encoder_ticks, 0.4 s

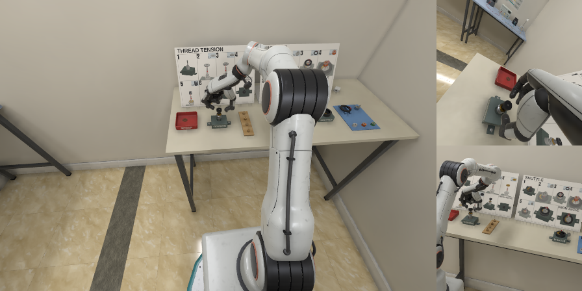R joints 7 33 76 16 82 -119, 703 63 89, 2 0 -100, 27 96 1, 29, tips 22 29 161, 24 96 157, 9 61 105, -14 58 94, -31 55 85. Torso joints 440. Camera 19 147 642, 64 -8 -77, -12 -99 0
2123,2421,2914,2236,2975,696,29,22,29,161,24,96,157,9,61,105,-14,58,94,-31,55,85,440

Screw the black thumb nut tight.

2122,2437,2902,2227,2994,666,22,24,35,155,24,94,156,9,61,105,-14,58,94,-30,55,84,440
